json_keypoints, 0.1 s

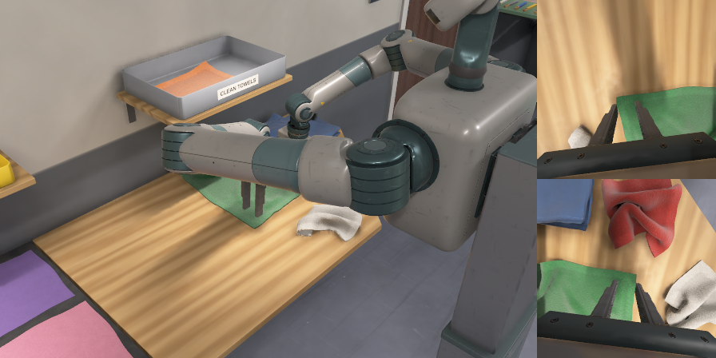R 612 -194 58, 5 0 -100, -100 0 -5, 40. L 599 11 58, 5 0 -100, 100 0 5, 40. Base. Camera -296 901 1015, 57 -61 -56, -73 -68 0
{"right": {"points": [605.6, -193.7, 178.0, 642.0, -193.8, 59.7, 581.7, -193.7, 56.5]}, "left": {"points": [593.6, 12.0, 177.7, 629.5, 11.6, 59.3, 569.2, 11.3, 56.4]}, "base": [0.0, 0.0, 0.000]}

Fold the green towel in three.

{"right": {"points": [601.7, -198.1, 167.8, 638.0, -196.7, 49.6, 577.8, -198.8, 46.4]}, "left": {"points": [589.2, 12.8, 167.8, 625.0, 12.8, 49.3, 564.7, 12.0, 46.5]}, "base": [0.2, 0.0, 0.000]}
